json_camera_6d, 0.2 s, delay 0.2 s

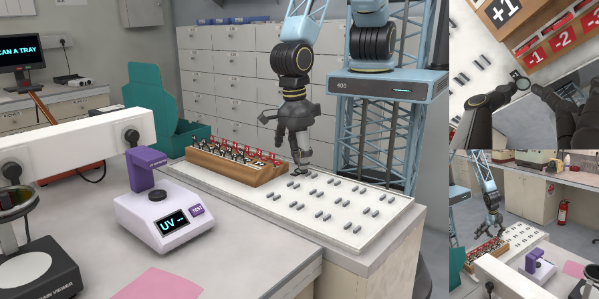R 208 30 988, 15 93 35, -10 -34 94, 26, tips 0 -26 176, 30 124 157, 0 24 178, -30 123 158. Camera 430, -5 -94 -35
{"arm": {"position": [0.208, 0.030, 0.988], "rotation": [-0.984, 0.173, -0.042, -0.099, -0.337, 0.936], "gripper": 0.026, "thumb": [0.000, -0.026, 0.176], "index": [0.030, 0.124, 0.157], "middle": [0.000, 0.024, 0.178], "ring": [-0.030, 0.123, 0.158]}}

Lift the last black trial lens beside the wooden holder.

{"arm": {"position": [0.210, 0.040, 0.991], "rotation": [-0.984, 0.173, -0.042, -0.100, -0.337, 0.936], "gripper": 0.026, "thumb": [0.000, -0.026, 0.176], "index": [0.030, 0.124, 0.157], "middle": [0.000, 0.024, 0.178], "ring": [-0.030, 0.126, 0.156]}}
